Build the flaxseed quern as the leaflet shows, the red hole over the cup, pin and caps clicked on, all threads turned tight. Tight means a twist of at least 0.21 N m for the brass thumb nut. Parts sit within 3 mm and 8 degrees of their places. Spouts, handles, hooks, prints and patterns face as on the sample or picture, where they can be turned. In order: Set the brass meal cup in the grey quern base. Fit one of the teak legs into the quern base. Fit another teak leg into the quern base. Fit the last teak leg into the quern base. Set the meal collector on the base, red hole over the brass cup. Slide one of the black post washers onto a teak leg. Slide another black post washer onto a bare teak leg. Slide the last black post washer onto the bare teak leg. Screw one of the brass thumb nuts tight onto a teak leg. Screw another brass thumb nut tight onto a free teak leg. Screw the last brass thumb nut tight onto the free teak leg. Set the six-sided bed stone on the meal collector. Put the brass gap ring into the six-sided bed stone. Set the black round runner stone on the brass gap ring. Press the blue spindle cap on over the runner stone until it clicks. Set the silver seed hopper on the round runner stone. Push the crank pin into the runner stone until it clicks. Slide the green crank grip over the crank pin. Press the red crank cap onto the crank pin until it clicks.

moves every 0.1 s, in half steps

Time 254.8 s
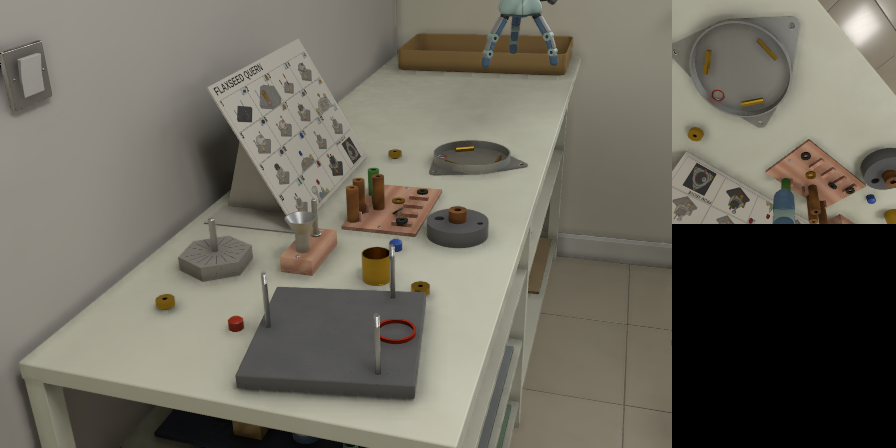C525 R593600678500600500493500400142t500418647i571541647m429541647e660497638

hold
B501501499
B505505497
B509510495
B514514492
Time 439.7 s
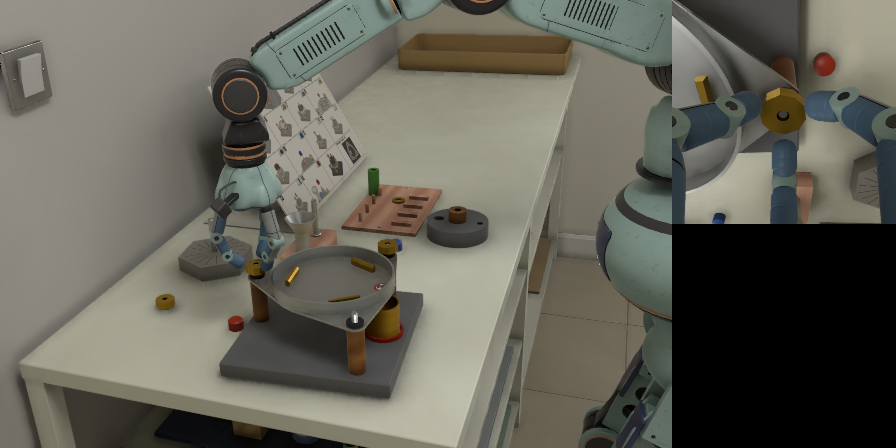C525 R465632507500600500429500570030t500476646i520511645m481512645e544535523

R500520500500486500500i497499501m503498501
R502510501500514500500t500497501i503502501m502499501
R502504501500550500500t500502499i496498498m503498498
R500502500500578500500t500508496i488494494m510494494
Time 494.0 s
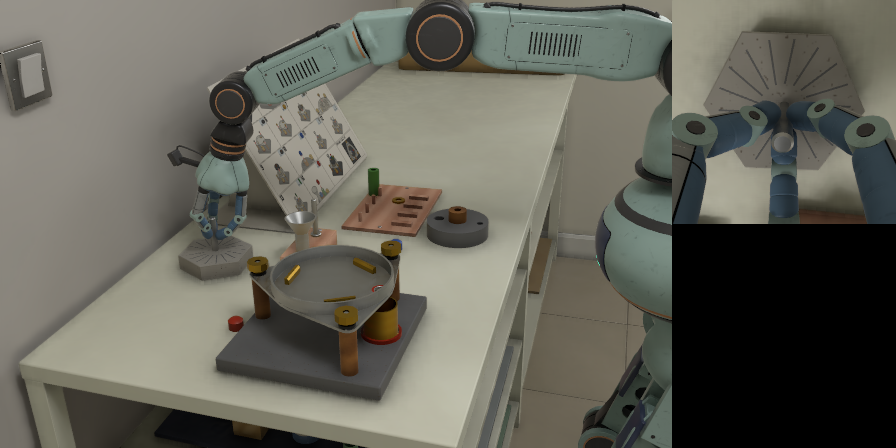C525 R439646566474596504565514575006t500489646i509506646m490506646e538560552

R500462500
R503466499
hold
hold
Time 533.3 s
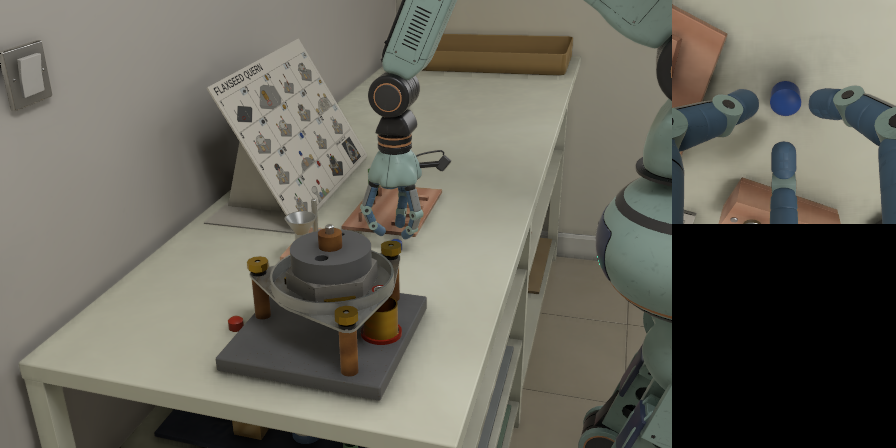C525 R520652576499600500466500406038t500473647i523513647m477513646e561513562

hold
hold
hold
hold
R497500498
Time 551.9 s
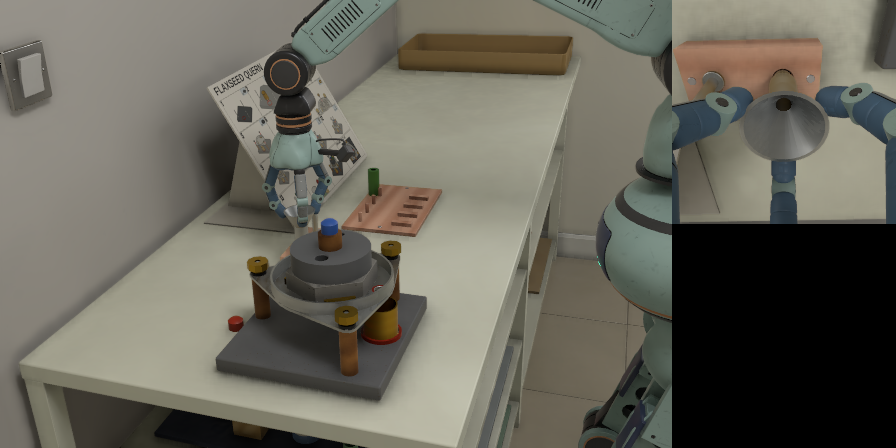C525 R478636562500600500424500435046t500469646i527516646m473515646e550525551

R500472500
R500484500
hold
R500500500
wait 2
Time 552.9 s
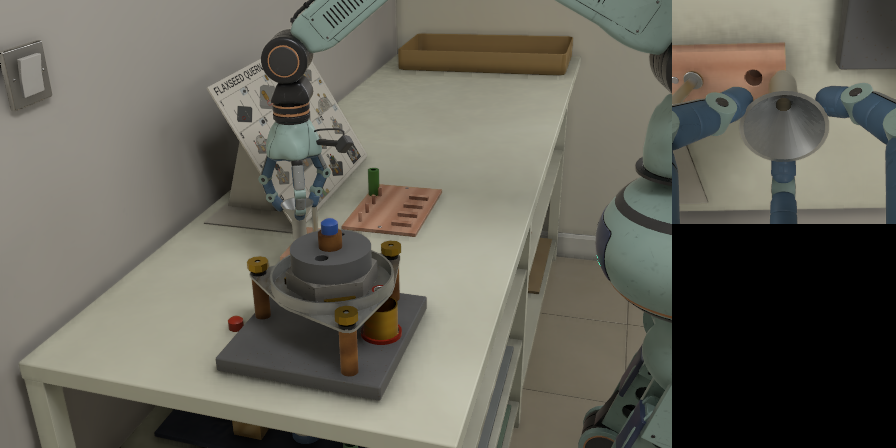C525 R478629551500600500424500435046t500469646i527516646m473515646e552521547

R495458406
R493454411
R490452412
R490448412
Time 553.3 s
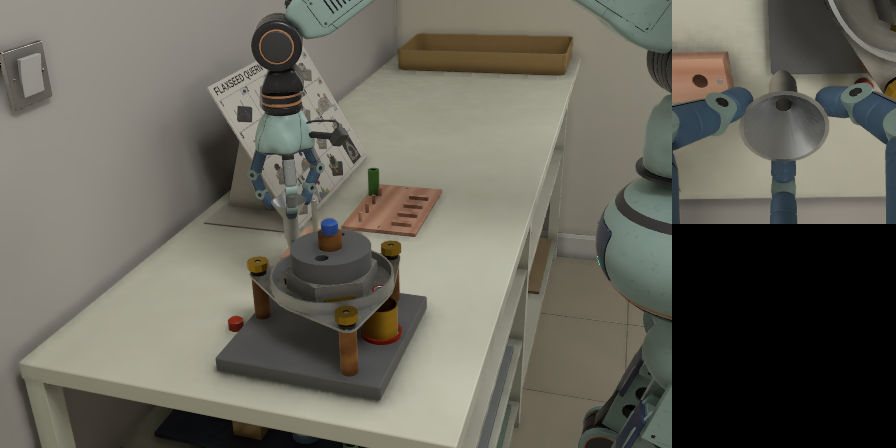C525 R476621534499600500424500436046t500469646i527516646m473515646e554516537

R490446412497500501500
R490446416
R493446418
R503446417499498502500
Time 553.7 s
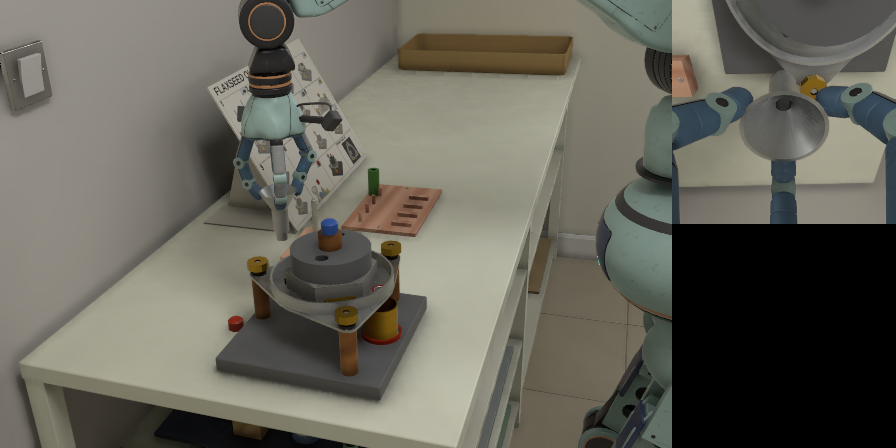C525 R475607513499600499424499435046t500469646i527516646m473515646e556514528

R517450416
R541464422
R559480432
R559496453497500501500
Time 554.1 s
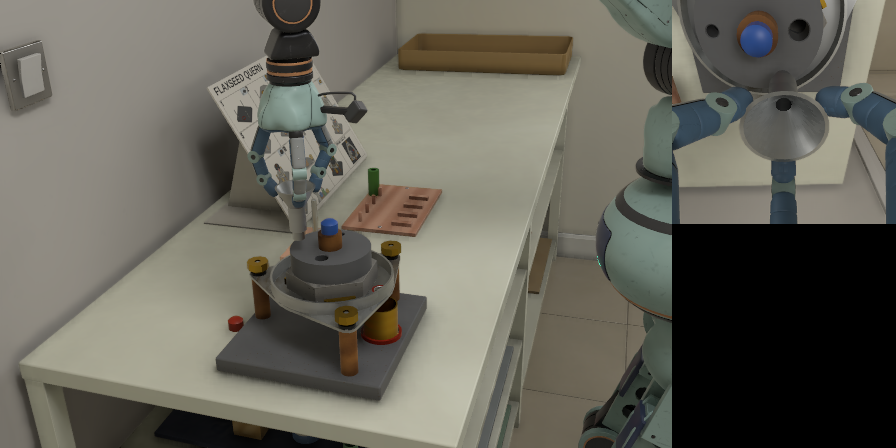C525 R484601497498600499424498435046t500469646i527516646m473515646e563508521

R547506474
R526506490
hold
R500500500
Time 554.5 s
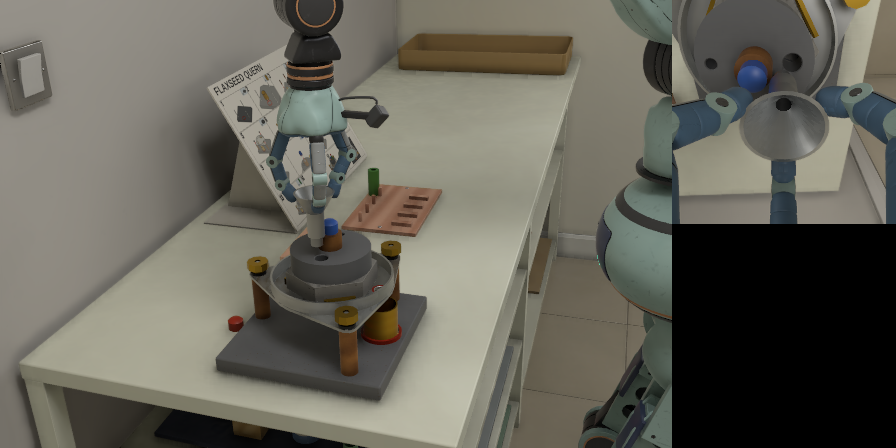C525 R489602494497600498424497435046t500469646i527516646m473515646e567504521

hold
R501502498
R510508487
R514512478
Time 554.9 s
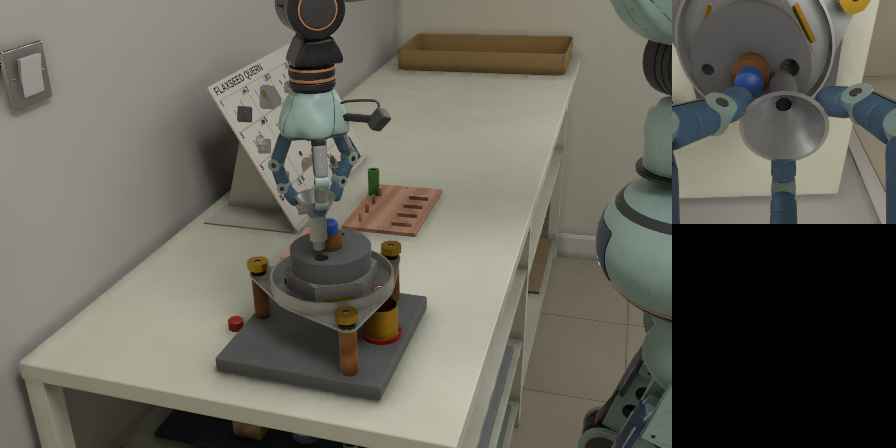C525 R490602493498600498424497435046t500469646i527516646m473515646e567504520

R508514482
R499514493
R497516501
R496518503
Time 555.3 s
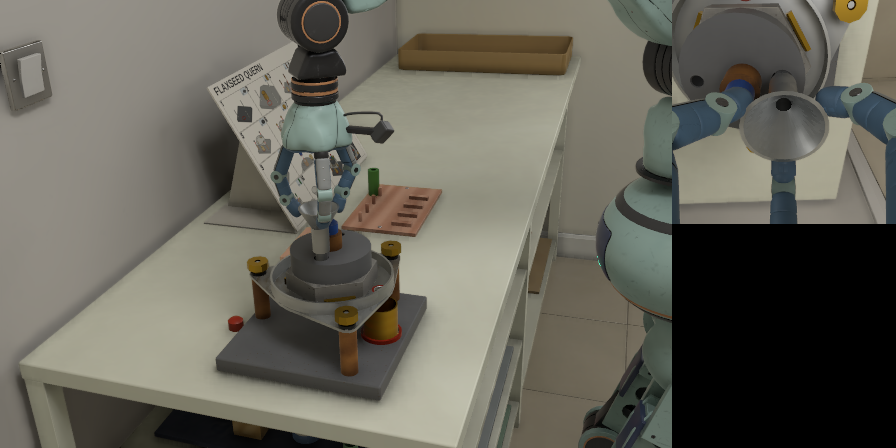C525 R490606491498600498424497435046t500469646i527516646m473515646e566505519

R500516500
R500512500
R500506500
R500502500
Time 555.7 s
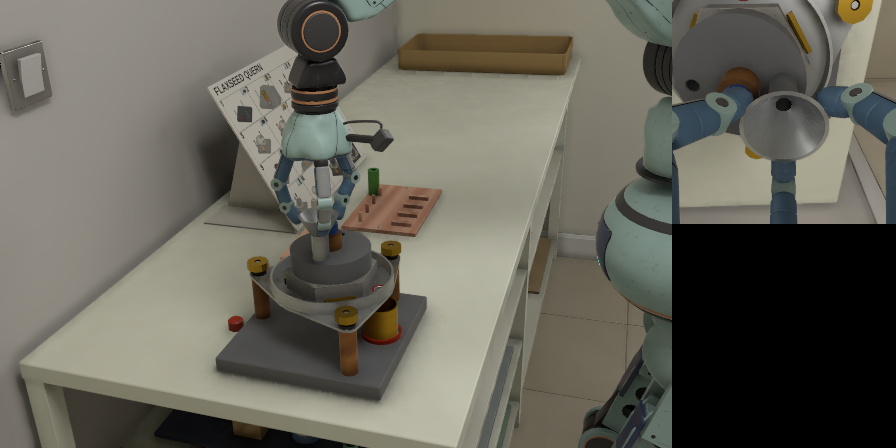C525 R490608491498600498424497435046t500469646i527516646m473515646e565506519

Rt500502500i496498499m504497499
hold
Rt500501500i497499499m503498499
Rt500501500i499500500m501500500
Rt500499500i501501500m499501500
Rt500497500i503502500m497502500
Rt500495500i505503500m496503500
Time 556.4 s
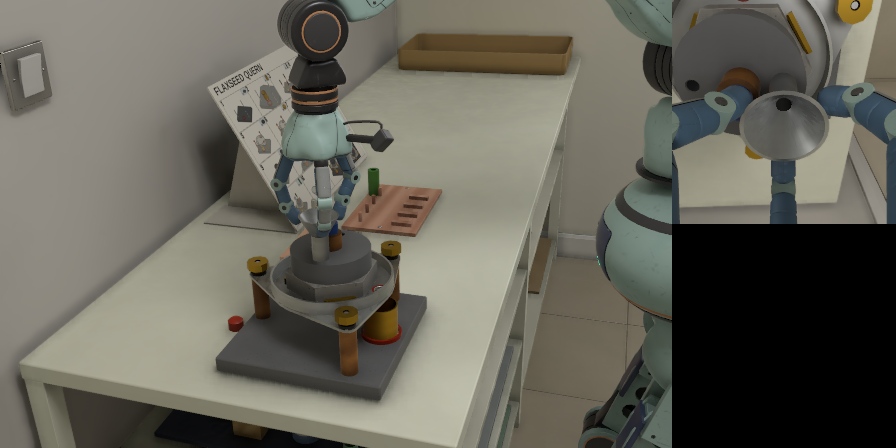C525 R490608491498600498424497435049t500468646i528516646m471516647e565506519

Rt500491500i508504500m492505500
Rm494504500
Ri504502500
hold
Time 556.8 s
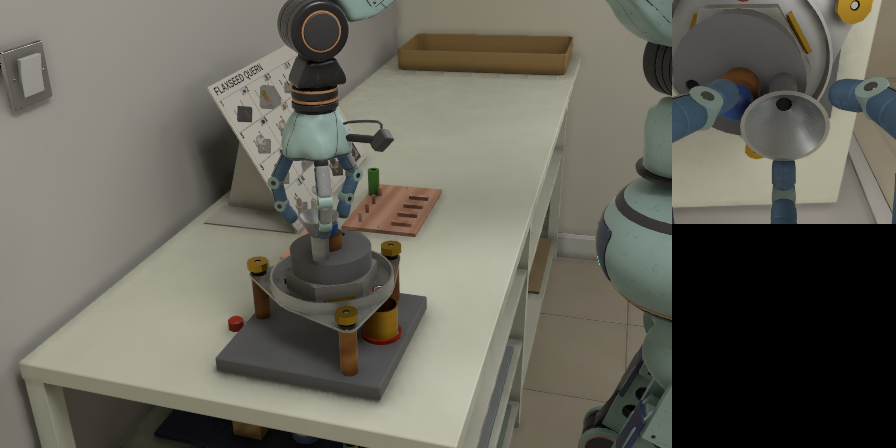C525 R490608491498600498424497435066t500459646i535520646m464520647e565506519

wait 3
R500498500
R500484500
R500466504
R496452532502498501500
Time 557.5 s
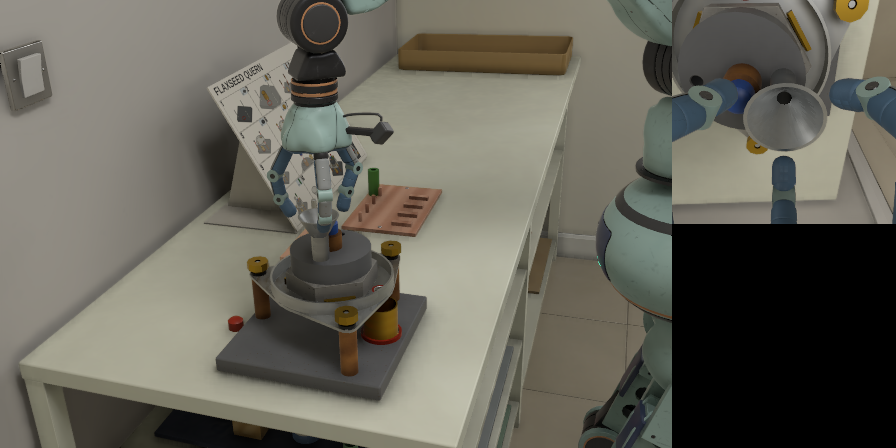C525 R490605491498600498424497435066t500459646i535520646m464520647e566505519

R490452563t500506500i495497500m505497500
R488474587501496498500t500512500i490494500m511494500
R491502598501494498500t500512500i490494500
R494524600500494500500t500512500i490494500m511494500
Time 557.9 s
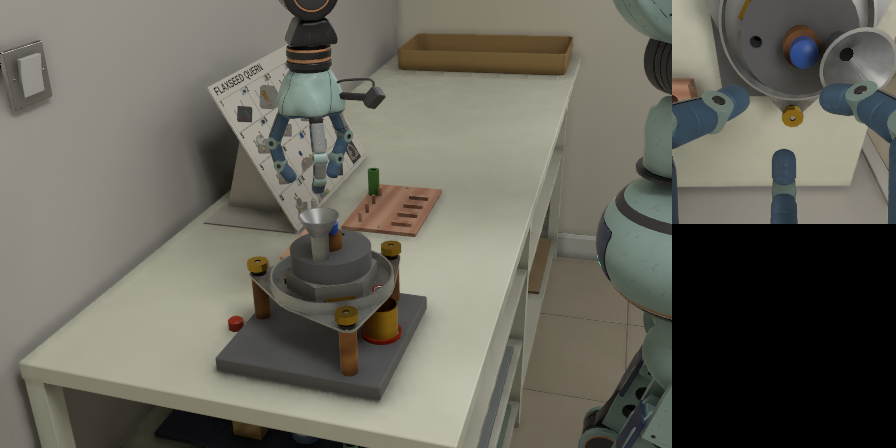C525 R488599506498600499426498433052t500467647i530517646m470517647e568502527

R498536598500494500500t500502499i498499499m503499499
R497544595501494498500t500503499i495498499m505497498
R497548592503494499500t500501500i499500500m501499500
R495550591503492499500t500504499i496498499m504497499
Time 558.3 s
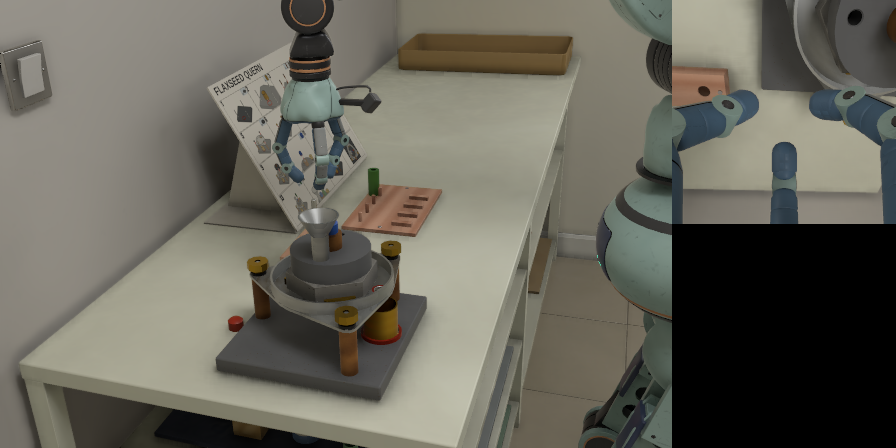C525 R488608529499600499429498429036t500474646i523513646m478513646e565504536

R495550591502492501500t500503500
R496550594502492501500t500502501i498498501m502499501
R495548591503490499500t500501500i499499500m501499500
R492546592501490498500t500501501i499499501m500500501
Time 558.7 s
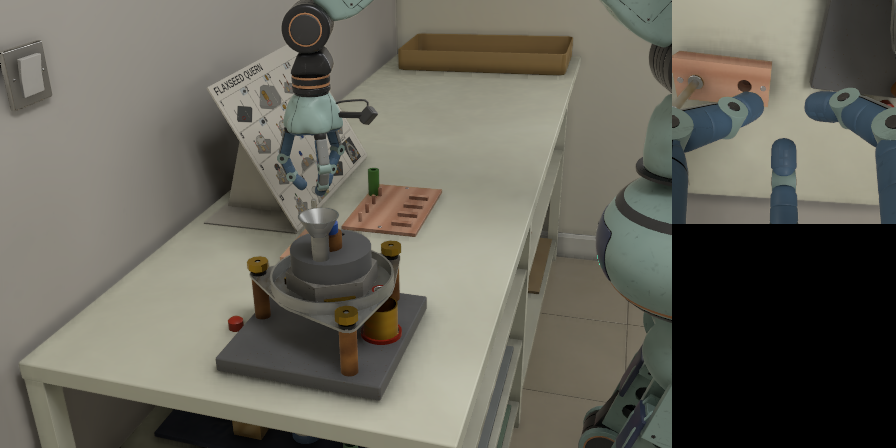C525 R487618547499600499434499425031t500476646i521512646m480511646e560509545

R491546594501490498500t500503499i497499499m503498499
R489542593502488501500t500499500i501501500m499501500
R489538590502488501500t500499501i500500501m499501501
R491530577t500499501m499501501
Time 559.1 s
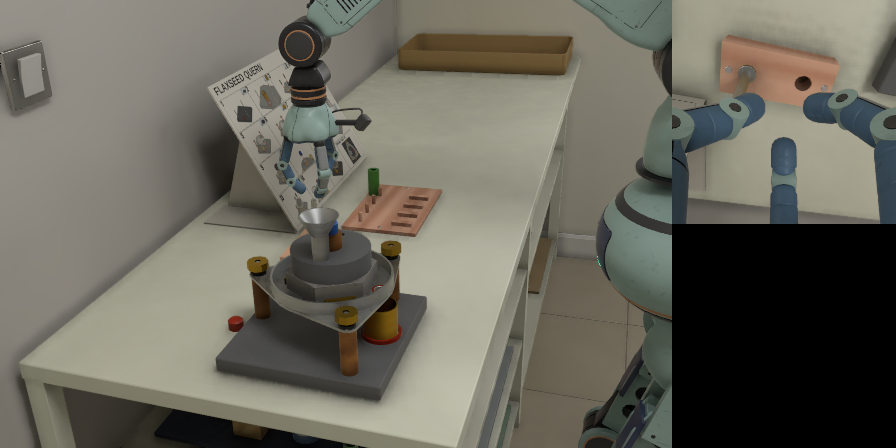C525 R484629570500600500441500419030t500477646i520512646m480511646e555517555

R494522556503496499500
R496510528
R498502508
hold
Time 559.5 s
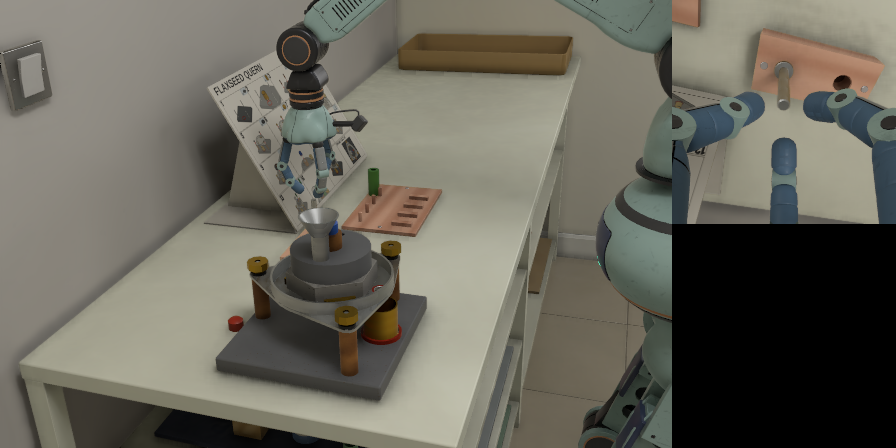C525 R483631578500600500443501418030t500477647i520511647m480512647e554521559

hold
R501520498499500502500
R501540498
R502546501
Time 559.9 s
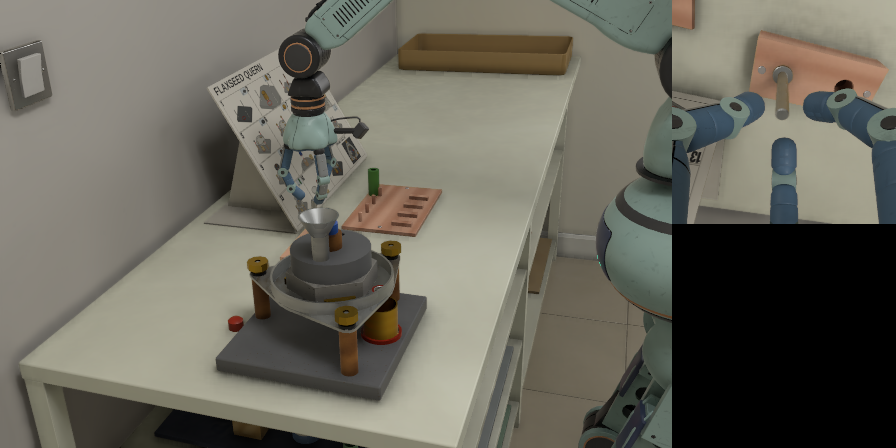C525 R483634578500600500443500418030t500477647i520511647m480512647e553523559

R500536500
R501526498
R500512500
R500504500
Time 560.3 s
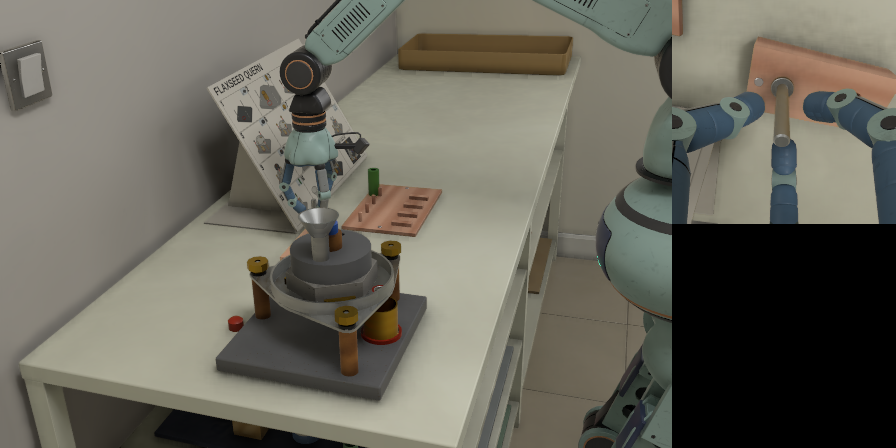C525 R483641578500600500443500418030t500477647i520511647m480512647e551526559

hold
Rt500506500i495497500m504497500
hold
Rt500506500i495497500m505497500
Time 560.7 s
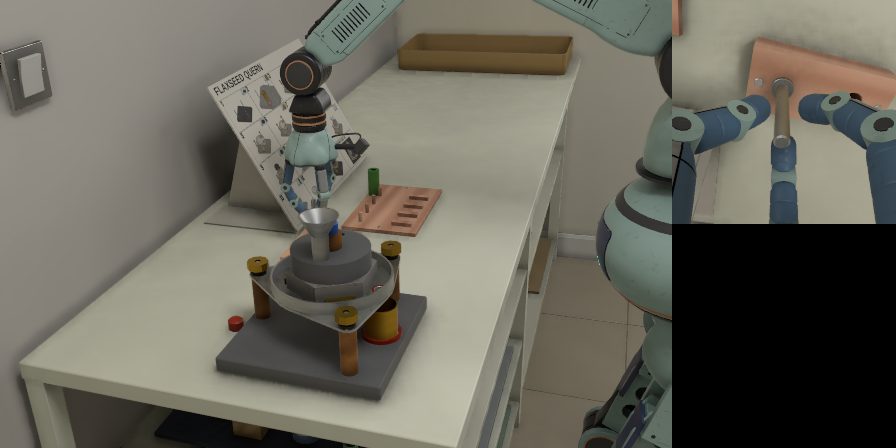C525 R483642578500600500443500418021t500482647i516509647m483509647e551526559

Rt500506500i495497500m505497500
Rt500506500i495497500m505498500
Rt500506500i495497500m505497500
Rt500506500i494497500m505497500
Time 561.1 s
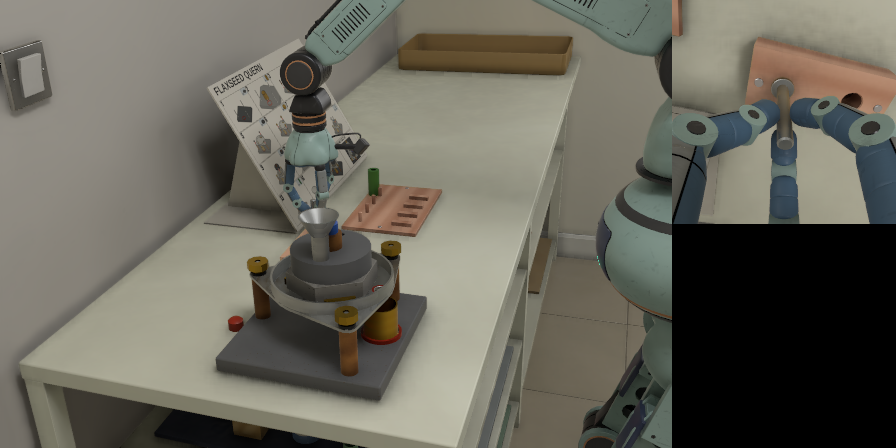C525 R483642578500600500443500418009t500489647i511506647m488507647e551526559

Rt500506500i494497500m505497500
Rt500502499i498499499m502499499
Rt500504497i494496496m506496496
Rt500507495i490494493m510494493
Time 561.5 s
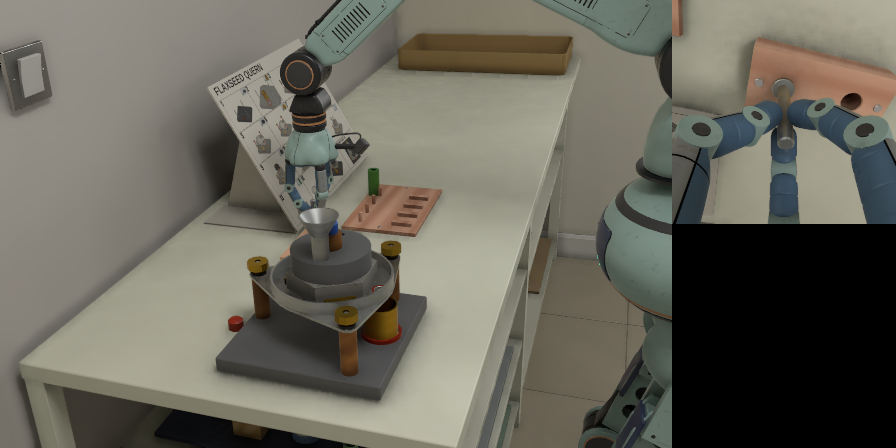C525 R483642578500600500443500418006t500490647i509505647m489506647e551526559

Ri491494494
Rm509495495
Ri492495495
hold
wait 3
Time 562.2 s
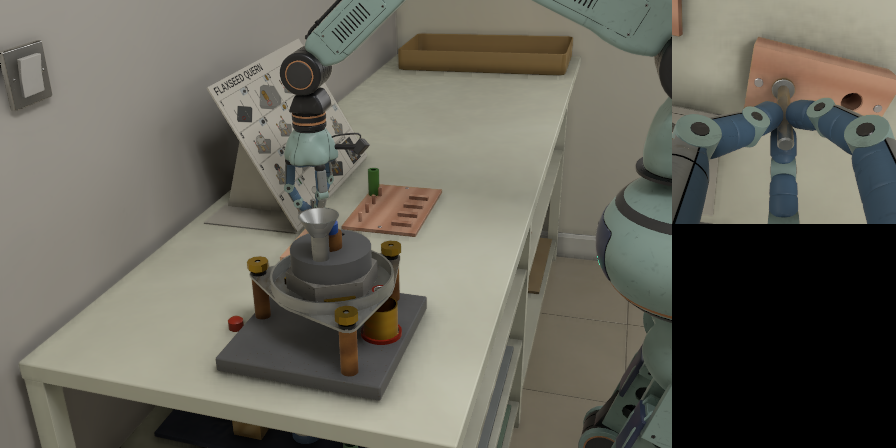C525 R483642578500600500443500418005t500490646i509505647m490505647e551526559

R500496500
R500482500
R500468500
R500466500
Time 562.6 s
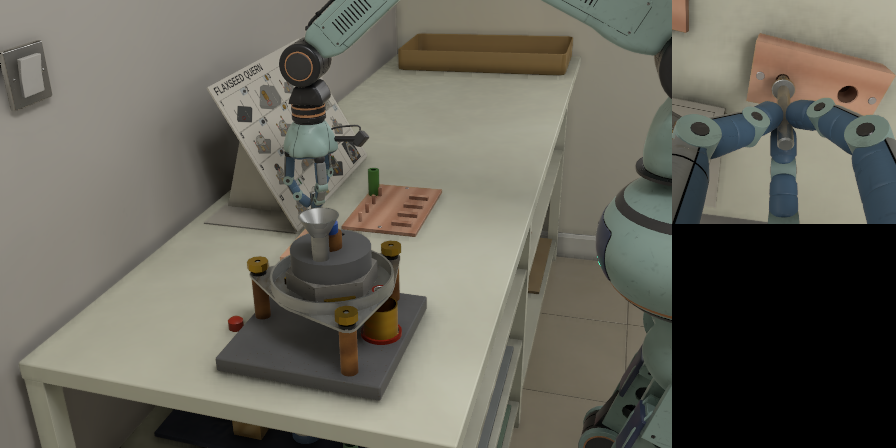C525 R483637578499600500443500418005t500490646i509505647m490505647e552524559

R500472500
R500484500
hold
R500498500
hold
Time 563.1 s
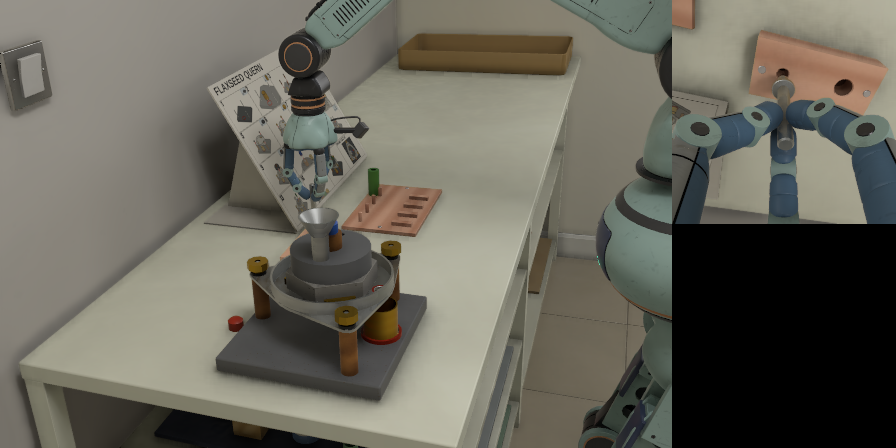C525 R483634578500600500443500418005t500490646i509505647m490505647e553522559

R501496494
R509482459
R516462422
R520450403498498499500
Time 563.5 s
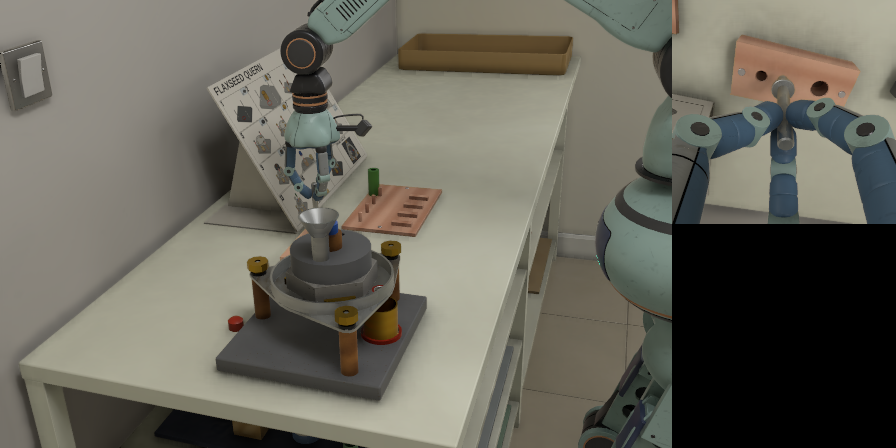C525 R485630569499600500443500418005t500490646i509505647m490505647e556517554

R520448403
R518446407
R517444409497500501500
R515442408
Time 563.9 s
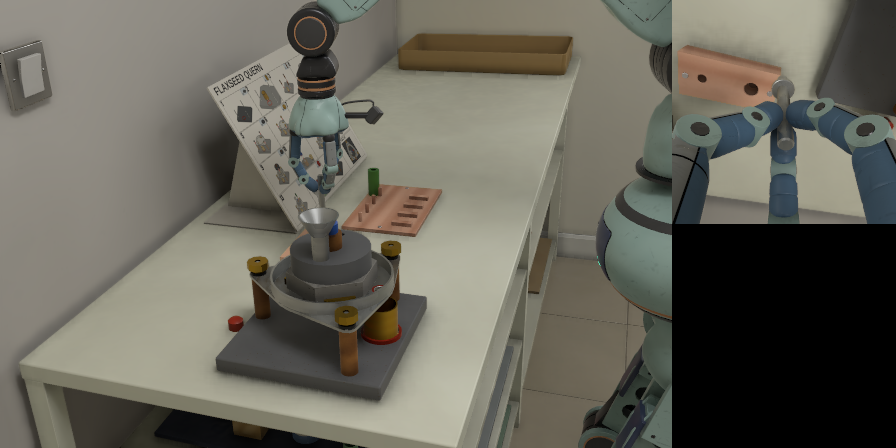C525 R489618548499600499444499417005t500490646i509505647m490505647e562507544

R516444410
R516442410498498499500
R514444409
R516452406
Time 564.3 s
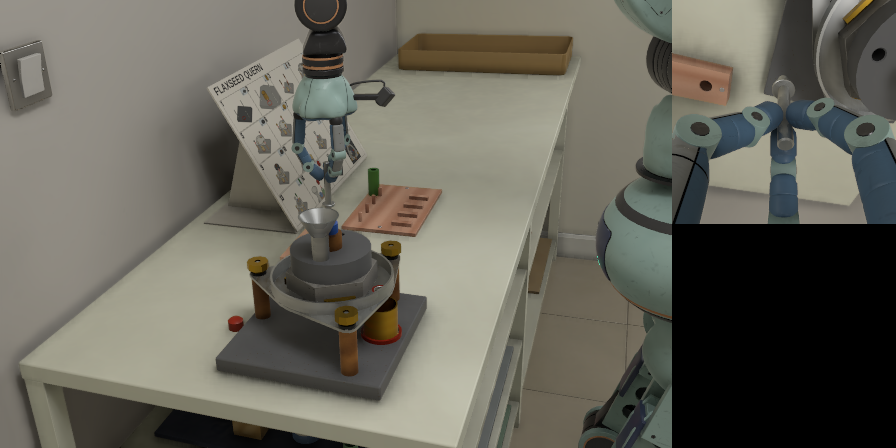C525 R493605528499600499444498417005t500490646i509505647m490505647e569500535

R518462407497500501500
R518484423
R518502444
R510508469
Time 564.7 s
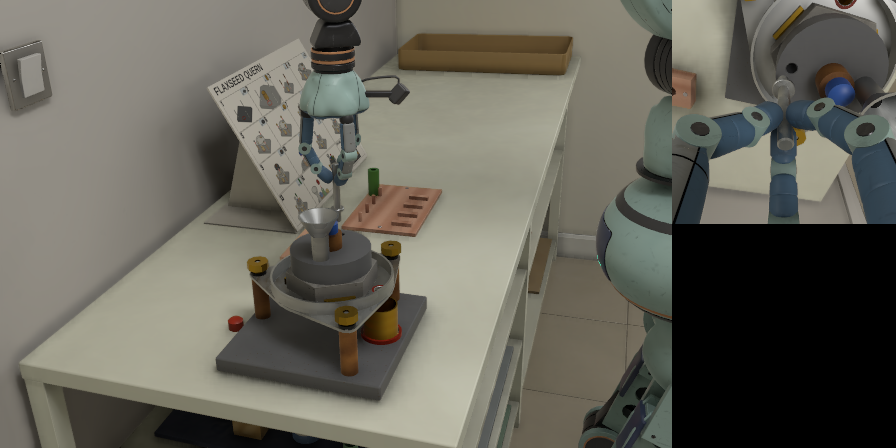C525 R497601511498600498444497417005t500490646i509505647m490505647e573497529

hold
R500500500
hold
R500500500
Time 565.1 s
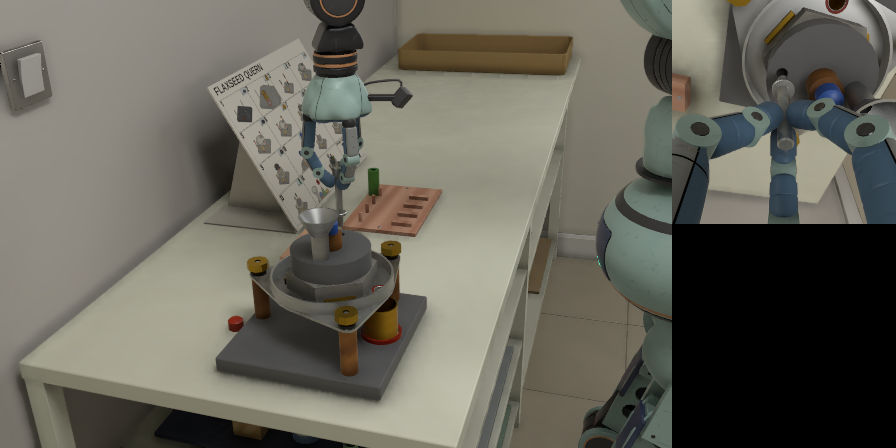C525 R497602510499600498444497417005t500490646i509505647m490505647e573497528

R502508501
R503516502
R502516501
R497512501
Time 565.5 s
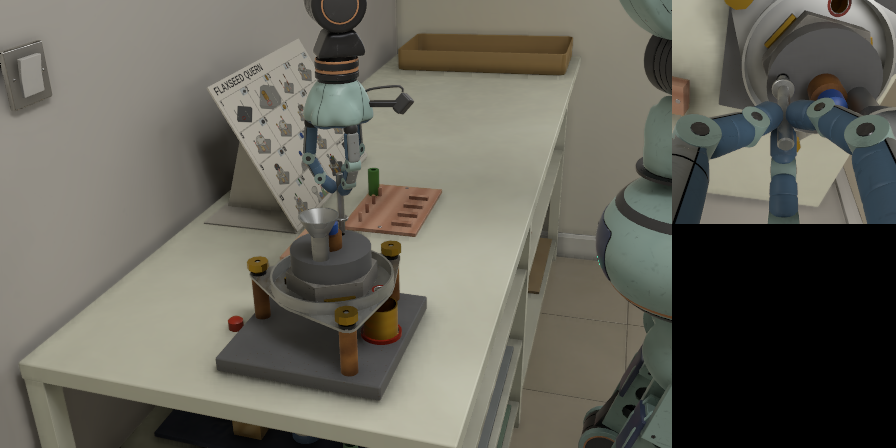C525 R498604510499600498444497417005t500490646i509505647m490505647e572498528

R497514501
R500518500
R500516500
R500512500
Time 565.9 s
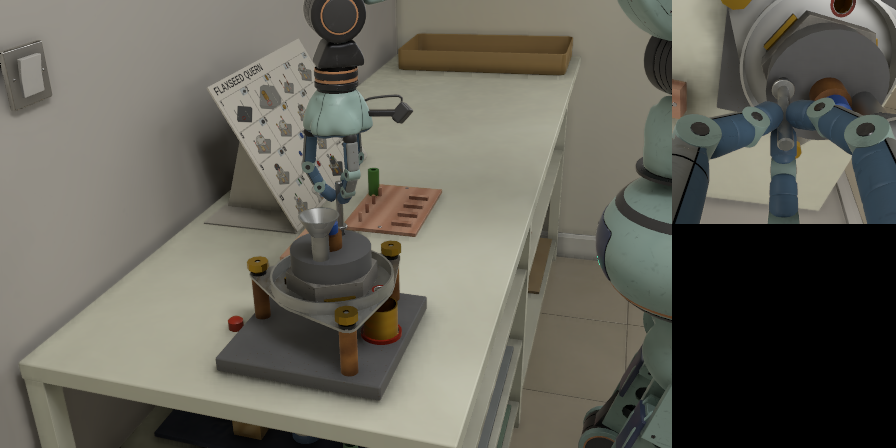C525 R497607510499600498444497417005t500490646i509505647m490505647e571499528

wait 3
Rt500503499i496498498m505498498
Rt500501500i499500500m501500500
Rt500498500i502501500m498501500
Rt500496500i503502500m496502500
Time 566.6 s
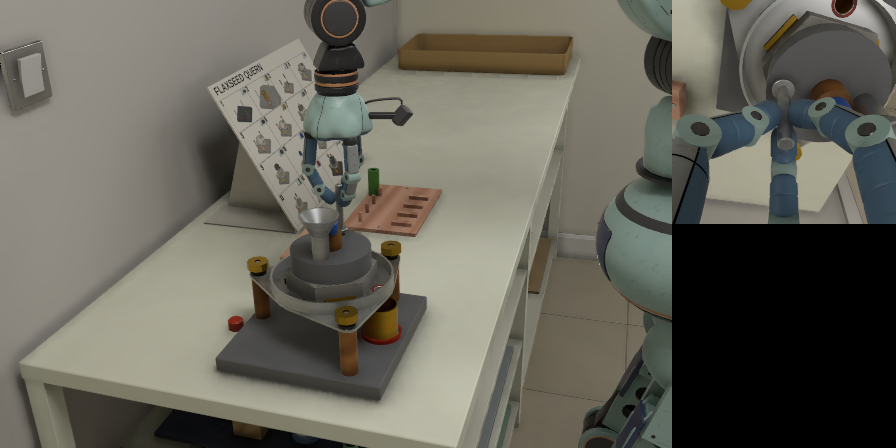C525 R497608510499600498444497417007t500490647i510506647m489506647e571499528

Rt500495499i504502499m496502499
Rt500496500m497502500
Rt500497500m499501500
hold
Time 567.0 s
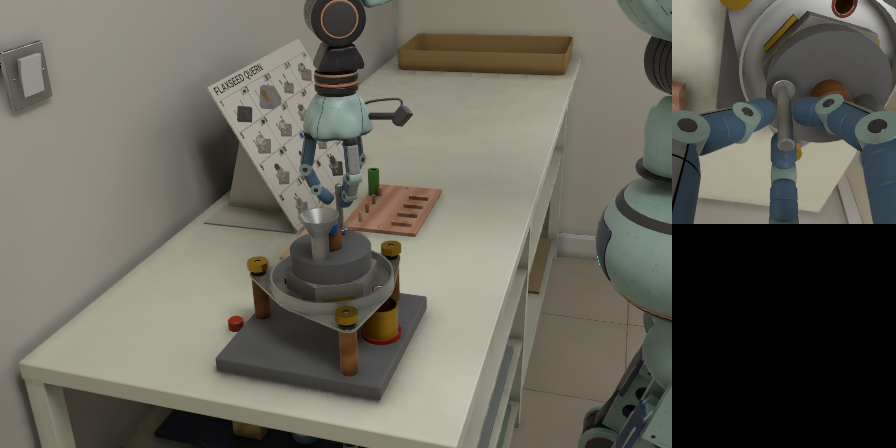C525 R497608510499600498444497417016t500485646i514508646m485508647e571499528

R500510500
R500528500
R500542500
R500544500
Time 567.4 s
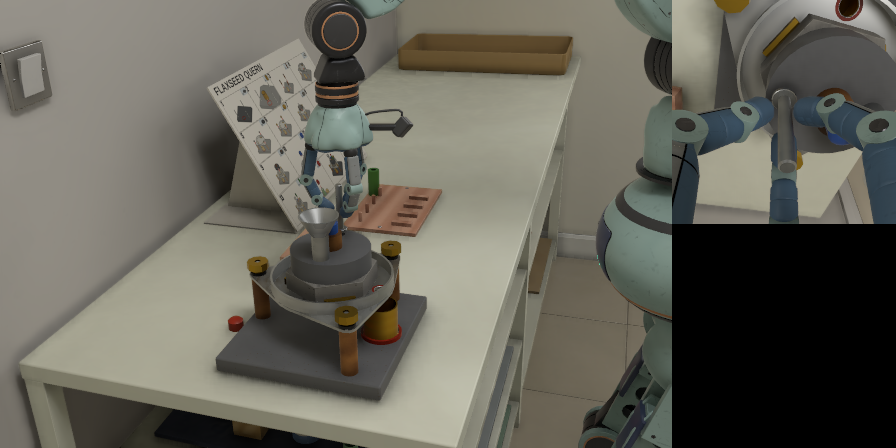C525 R497612510499600498444497417017t500484647i514508646m485508647e568501528

R500534500
R500516500
hold
hold
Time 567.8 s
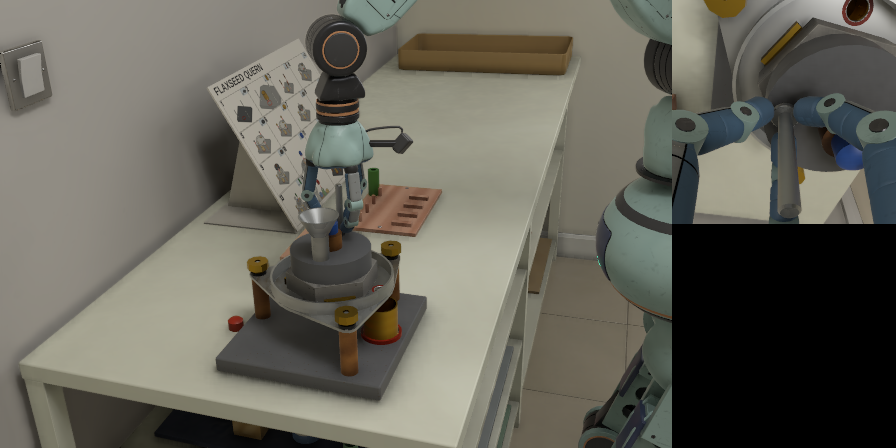C525 R497618510499600498444497417017t500484647i514508646m485508647e566503527

Rt500505500i496498500m504498500
hold
Rt500505500m504497500
Rt500505500i496498500m505497500
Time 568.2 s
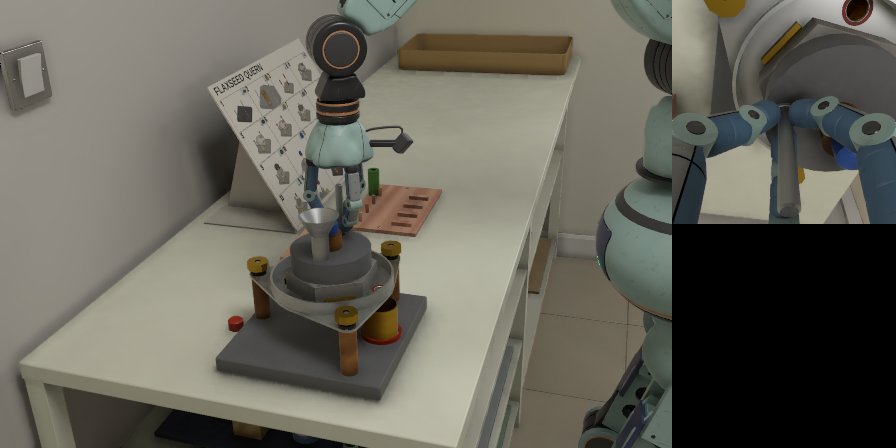C525 R497618510499600498444497417009t500489647i511506646m488507647e566503527

Rt500505500i496498500m501500500
R500500500t500501500i499500500m502499499
Rt500503497i495497497m506496496
Rt500504497i494496496m508495495
hold
Rm507496496
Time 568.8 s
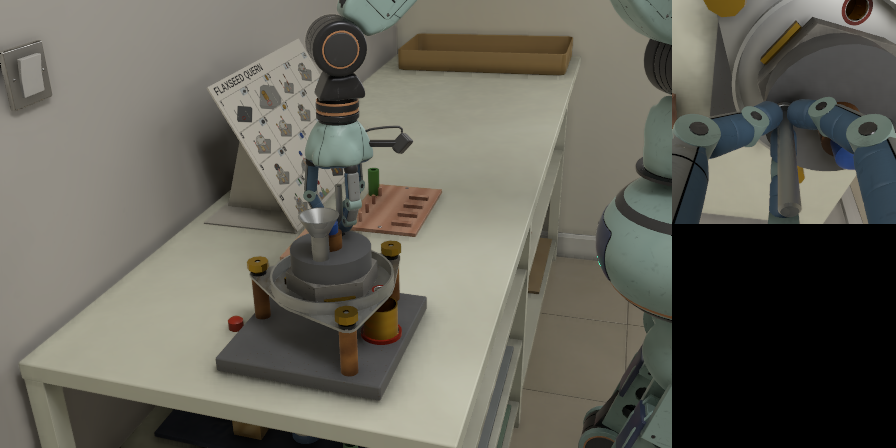C525 R497618510499600498444497417007t500490646i510506647m489506647e566503527

R500506500i494497497
R500516500
R500524500i494497496
R500530500t500505498i493497496m508496496
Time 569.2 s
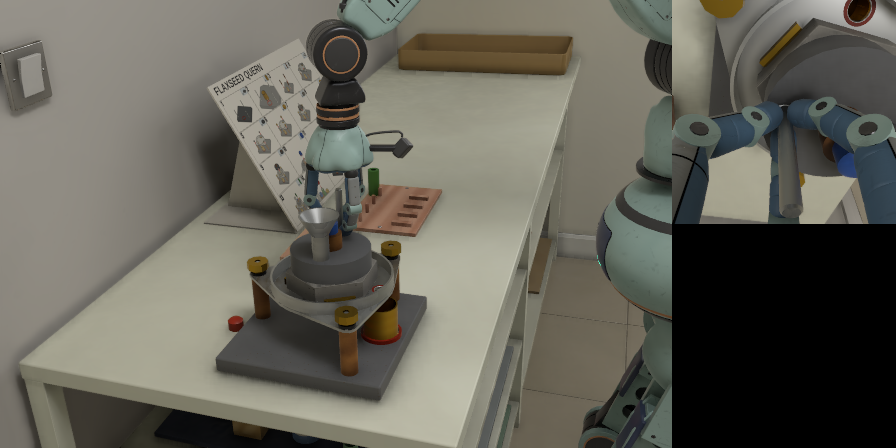C525 R497620510498600497444497417006t500490646i510505647m489506647e566504527

R502530501t500506497i492496496m509495496
R502534501m509495496
R500536500
hold
hold
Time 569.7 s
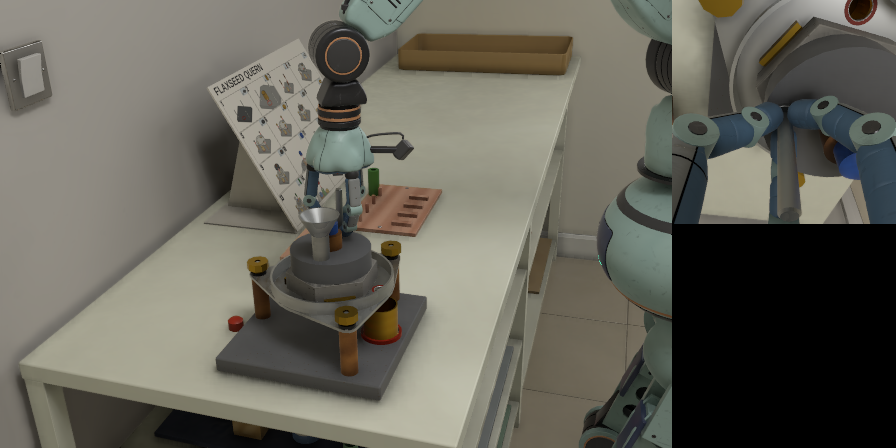C525 R497620510497600497444496417007t500491646i511506646m489506646e565504527

R500526500
R500516500
R500504500
R502496501
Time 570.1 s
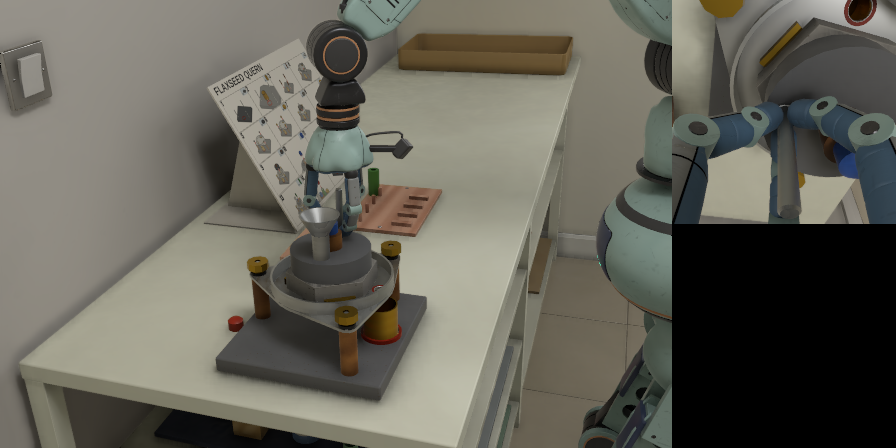C525 R497620510498600497444497417006t500490646i510506646m489506646e566504527

R502490501
R500488500
R500488500t500504498i493496496
Ri495497497m507496496
